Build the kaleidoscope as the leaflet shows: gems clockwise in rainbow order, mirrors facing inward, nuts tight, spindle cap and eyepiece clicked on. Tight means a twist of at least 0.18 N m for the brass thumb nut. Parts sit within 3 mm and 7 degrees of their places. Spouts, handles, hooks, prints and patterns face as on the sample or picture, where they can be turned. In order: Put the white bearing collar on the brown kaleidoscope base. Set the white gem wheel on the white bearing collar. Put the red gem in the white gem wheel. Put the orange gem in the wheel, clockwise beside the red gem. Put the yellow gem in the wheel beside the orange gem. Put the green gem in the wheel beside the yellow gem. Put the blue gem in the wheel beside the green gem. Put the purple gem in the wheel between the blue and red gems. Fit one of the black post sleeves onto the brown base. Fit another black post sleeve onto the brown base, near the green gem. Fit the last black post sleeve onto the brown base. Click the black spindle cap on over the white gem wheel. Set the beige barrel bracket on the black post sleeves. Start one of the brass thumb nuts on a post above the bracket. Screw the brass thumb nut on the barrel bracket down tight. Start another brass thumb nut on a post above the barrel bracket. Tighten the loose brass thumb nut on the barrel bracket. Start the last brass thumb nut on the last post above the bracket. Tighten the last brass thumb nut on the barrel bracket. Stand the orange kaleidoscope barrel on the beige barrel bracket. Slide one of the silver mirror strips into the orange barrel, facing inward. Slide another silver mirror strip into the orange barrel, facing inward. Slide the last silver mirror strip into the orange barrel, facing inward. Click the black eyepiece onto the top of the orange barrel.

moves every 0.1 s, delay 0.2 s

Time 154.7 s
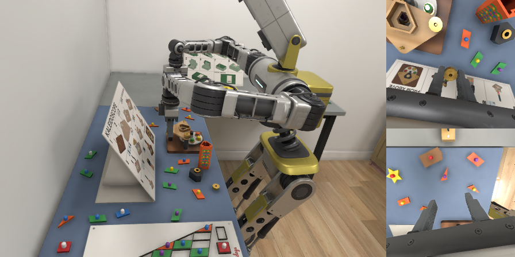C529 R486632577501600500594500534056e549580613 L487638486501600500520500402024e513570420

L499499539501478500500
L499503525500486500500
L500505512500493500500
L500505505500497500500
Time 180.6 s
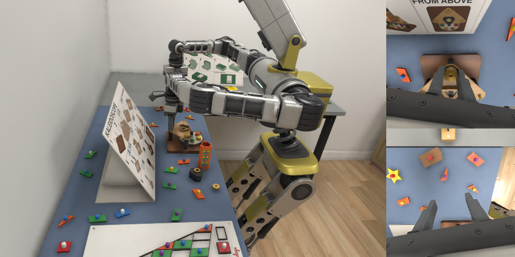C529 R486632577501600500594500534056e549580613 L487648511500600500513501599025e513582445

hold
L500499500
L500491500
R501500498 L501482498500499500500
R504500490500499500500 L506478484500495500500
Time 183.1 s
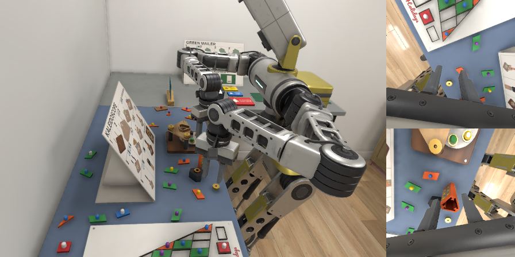C529 R522635474501600500581499559043e499581543 L525629407500600500410500543035e578577358

R519522448500496500500 L518503452500483499500
R515532458499497500500 L513506464499487500500e527509506
R510538469499497500500 L508507478499492500500e517507504
R505534483 L504506489e508503502
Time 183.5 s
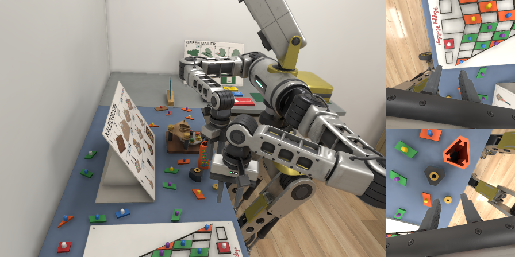C529 R530641450501600501577499564040e503584517 L533629384500600501401500517035e600582359

R502525493 L501505495e503501501
R500516498
R500509500
L500500501500499500500
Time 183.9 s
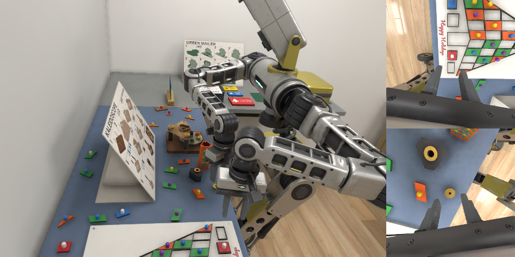C529 R533655441501600501575499566040e508592508 L535632377500600500401500510035e605584360

R499501500
R499500500 L500500500
hold
R500501500500499500500
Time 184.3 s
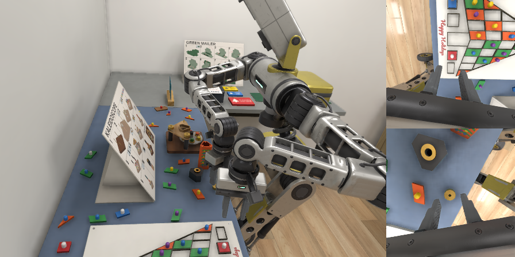C529 R533657441501600500575499566040e508593508 L535632377500600500400500509035e604584360

R499508500500497500500
R499515500500494500500
R499517500
R500515500500498500500
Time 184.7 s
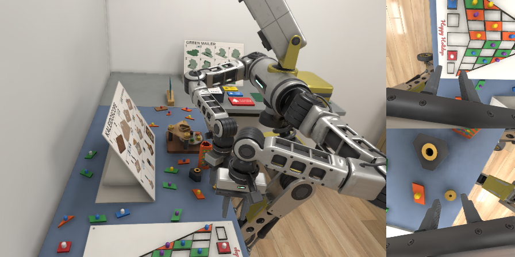C529 R533659441501600500574499568040e508593508 L535632377500600500400500509035e605584360

R500511500
R500507500
hold
R500501500
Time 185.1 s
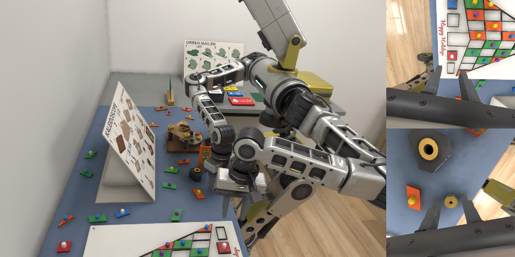C529 R533665441501600500570499571040e509596508 L535632377500600500400500509035e605584360

R500500500500500500479
hold
R500500500
hold
